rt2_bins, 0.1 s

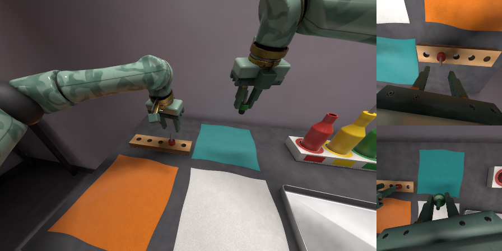R 590 -75 1079, 25 7 -97, 27 -96 0, 27. L 594 159 960, 26 -4 -97, 17 99 0, 46. Base. Camera 225 17 1234, 81 16 -57, 20 -98 0

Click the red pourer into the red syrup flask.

0 128 128 128 128 128 128 255 128 128 125 128 128 128 148 128 128 128
